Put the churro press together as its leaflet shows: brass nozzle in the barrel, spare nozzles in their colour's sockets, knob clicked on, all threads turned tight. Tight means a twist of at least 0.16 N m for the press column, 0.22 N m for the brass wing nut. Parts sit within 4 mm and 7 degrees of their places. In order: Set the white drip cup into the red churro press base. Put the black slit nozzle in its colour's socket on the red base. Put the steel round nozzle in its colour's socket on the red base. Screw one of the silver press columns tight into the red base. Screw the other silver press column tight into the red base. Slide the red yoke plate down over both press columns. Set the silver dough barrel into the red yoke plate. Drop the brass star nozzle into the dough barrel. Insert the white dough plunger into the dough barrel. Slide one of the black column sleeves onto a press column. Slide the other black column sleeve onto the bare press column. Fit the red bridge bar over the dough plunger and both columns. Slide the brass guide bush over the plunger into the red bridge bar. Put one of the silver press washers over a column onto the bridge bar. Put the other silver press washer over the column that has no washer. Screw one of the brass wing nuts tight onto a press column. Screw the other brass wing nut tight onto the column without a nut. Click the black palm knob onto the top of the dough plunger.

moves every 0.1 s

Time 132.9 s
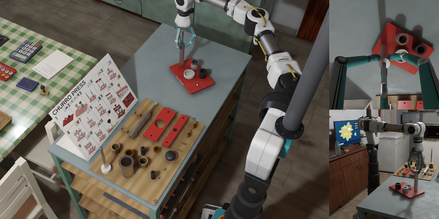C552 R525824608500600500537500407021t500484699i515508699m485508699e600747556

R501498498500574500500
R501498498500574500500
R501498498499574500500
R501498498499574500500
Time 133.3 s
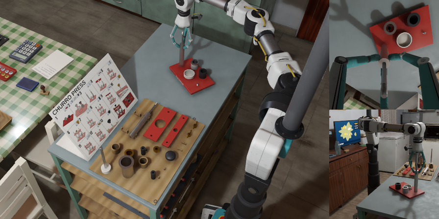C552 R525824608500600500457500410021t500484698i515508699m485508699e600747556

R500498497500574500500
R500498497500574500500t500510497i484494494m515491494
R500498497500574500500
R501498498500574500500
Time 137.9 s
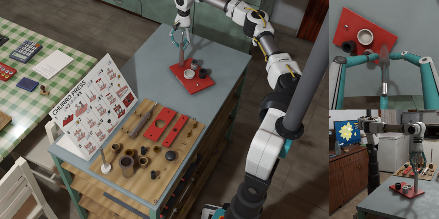C552 R525824608500600500449500586026t500481700i517510699m483510699e599749556

R501498498500487500500t500505500i496498500m504498500
R501498498500495500500t500501500i496497500m504498500
R501498498500497500500t500503499i497498499m503498499
R501499498500502500500t500507498i492495497m509495497
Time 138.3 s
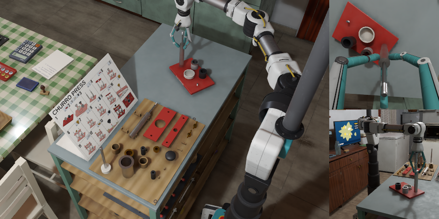C552 R525824608500600500443500582023t500482700i515509700m484509700e599749556

R500499498500521500500t500512496i486491494m514492494
R500498498500544500500t500513496i485490494m516492494
R500498498500562500500t500512496m515491494
R500498498500571500500i484491494e498497499
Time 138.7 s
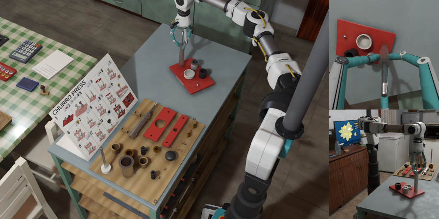C552 R525824608500600500486500599021t500483699i515508699m486509699e599749556

R500498498500573500500i484492494m514491495
R501498498500574500500
R501498498500574500500
R501498498500574500500
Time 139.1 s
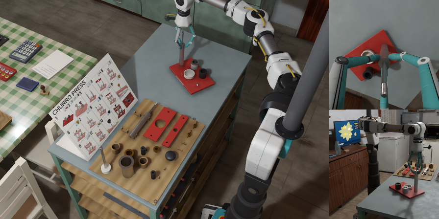C552 R525824608500600499563501578020t500484699i515509699m486509699e599748556

R501498498500574500500
R501498498500574500500
R501498498500574500500
R501498498500574499500
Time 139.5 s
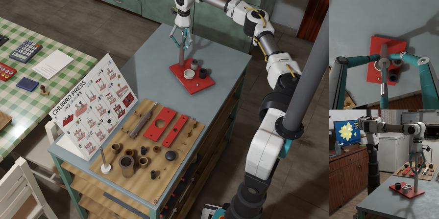C552 R525824608499600500600501506020t500484699i515509699m486509699e600749556

R501498498500574499500
R501498498500575499500
R501498498500575500500
R501498498500574500500m514490494
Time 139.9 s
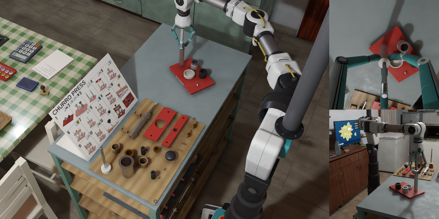C552 R525824608500600500572500430020t500484699i515509699m486509699e599749556

R501498498500574500500
R501498497500574500500
R501498497500574500500
R501498497500574500500
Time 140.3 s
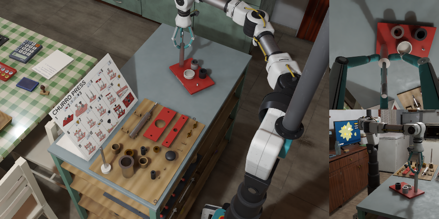C552 R525824608499600500498500400020t500483699i514509699m486508699e600749556

R501498498500574500500e495499500
R501498498500574500500
R501498498500574500500
R501498497500574500500
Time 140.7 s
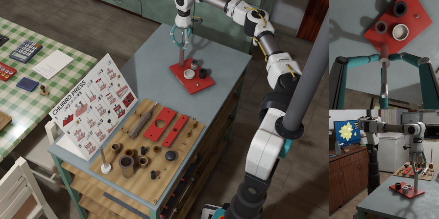C552 R525824608500600500425500434020t500484699i514509699m485508699e600748556

R501498497500574500500
R500498497500574500500
R500498498500574500500
R500498498500571500500
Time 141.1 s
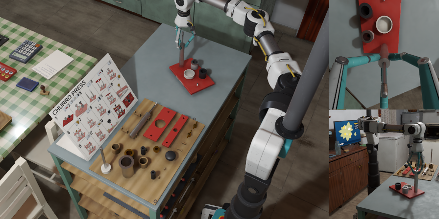C552 R525824608500600500401500511020t500484699i514509699m486508699e600749556

R501498498500551500500
R501498498500529500500
hold
hold
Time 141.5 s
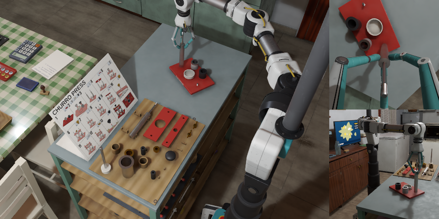C552 R525824608500600500410500544020t500484699i515509699m486508699e599749556

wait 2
Rt500506498i492495497m507495497
R500498498500499500500t500501500i500500501m500500501
R500498498500498500500t500499500i501500500m499500500
R500498498500494500500t500498500i501501500m499501500
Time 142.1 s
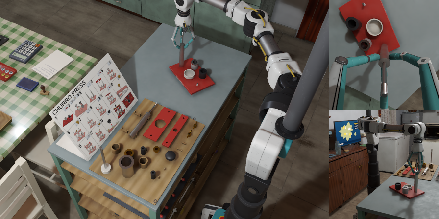C552 R525824608500600500410500543024t500482700i516510700m484509700e599749556

R501498498500475500500i501501499m499501499
R501498498500454500500t500498500i502501500m498501500
R501498497500438500500t500497500i503501500m497501500
R501499497500430500500m498501500
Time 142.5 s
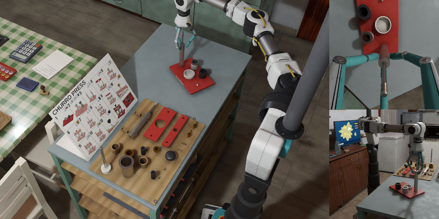C552 R525824608500600500400500496030t500479699i518511699m481510699e599749556

R501499498500428500500m498501500
R501499498500427500500t500499500m499501500e498498499
R501498498500427500500
R500498498500427500500
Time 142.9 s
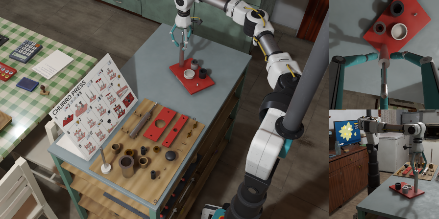C552 R526824608500600500435500424032t500477699i519511699m480511699e599748556

R500498498500427500500
R500498498500427501500
R501498498500427501500i501500500
R501498498500427501500
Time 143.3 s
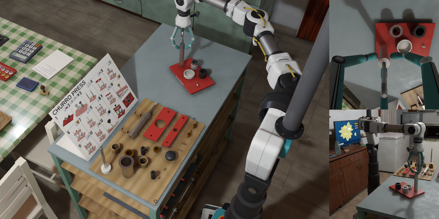C552 R525824608500600500510500401032t500477699i520511699m480511699e599748556

R501498498501427500500
R500498498501427500500
R500498498501427500500
R501499498500427500500
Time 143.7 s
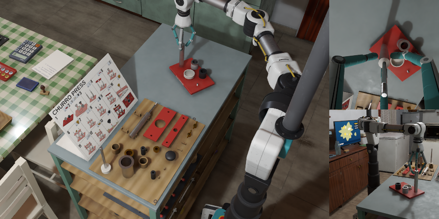C552 R525824608500600500580500439033t500477699i520511699m480511699e599749556

R501499498500426500500
R501499498500426500500
R501498498500427500500
R501498498500427500500
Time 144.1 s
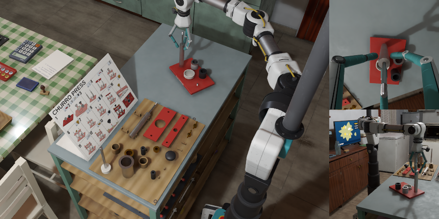C552 R525824608500600500599500517033t500477699i520511699m480511699e599749556

R501498498500427500500
R500498498500427500500
R500498498500427501500
R500498498500427501500e499499499
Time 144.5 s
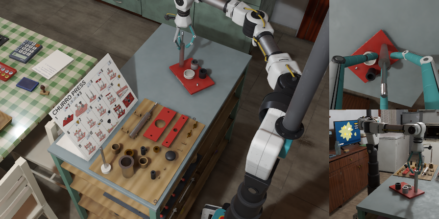C552 R525824608500600500555500584033t500477699i520511699m480511699e599749556

R501498498500427500500
R501498498500427500500
R501498498500427500500
R501499498500430500500t500503500i497499500m502499500
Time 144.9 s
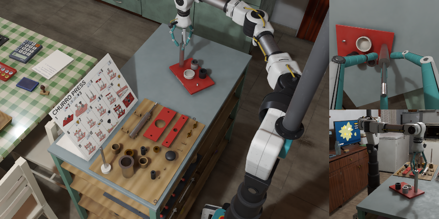C552 R525824608500600500477500597033t500477699i520511699m480511699e599749556

R501499498500449500500t500505500i496498500m504498500
R501498498500470500500t500505500i496498500m504498500
R500498498500487500500t500505500i496498500m504498500
R500498498500494500500t500505500i496497500m504498500
